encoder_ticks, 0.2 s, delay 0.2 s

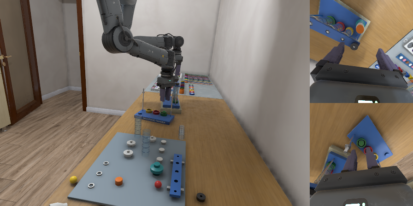R joints 9 1 -53 76 -38 -78 -47, 286 66 120, 1 1 -100, -67 -74 -1, 29. L joints -14 -6 25 112 3 -97 -4, 310 386 222, 0 0 -100, -42 91 0, 94. Torso joints 710. Base. Camera 375 -958 428, -13 94 -31, 99 16 6
2153,2054,1440,2908,1612,1164,1511,29,1889,1979,2334,3324,2085,944,2002,94,710,0,0,2048

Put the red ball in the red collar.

2005,2029,1656,3138,1513,966,1506,34,1889,1979,2333,3324,2085,945,2003,94,710,0,0,2048
